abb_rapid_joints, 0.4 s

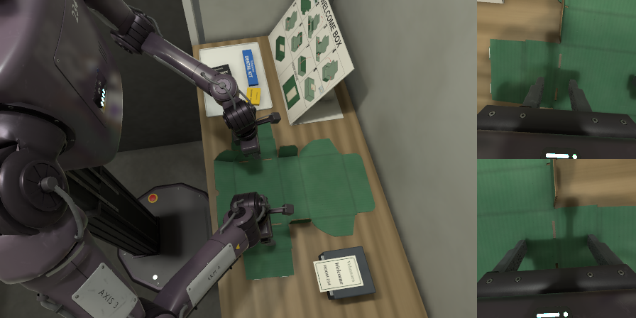R joints 15 36 -61 86 -23 -51 86, 414 -155 828, 30 -1 -95, -4 -100 0, 100. L joints 7 20 -44 90 -29 -68 72, 411 72 876, 23 0 -97, -2 -100 0, 40. Torso joints 945. Base. Camera 322 -374 1775, 3 42 -91, 99 -14 -3
T_ROB_R: MoveAbsJ [15.4,35.8,-60.5,86.0,-23.2,-51.2,85.9], vmax, fine, tool0;
T_ROB_R: g_MoveTo 100.0;
T_ROB_L: MoveAbsJ [7.0,20.4,-43.5,89.9,-28.7,-68.4,72.1], vmax, fine, tool0;
T_ROB_L: g_MoveTo 39.7;
Set_torso [944.9];
Set_base [0.0,0.0,0.0];

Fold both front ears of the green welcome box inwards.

T_ROB_R: MoveAbsJ [15.4,31.8,-52.1,82.4,-38.7,-52.8,90.0], vmax, fine, tool0;
T_ROB_L: MoveAbsJ [5.6,32.6,-59.6,102.5,-12.5,-66.9,73.9], vmax, fine, tool0;
Set_base [0.1,-0.1,0.0];
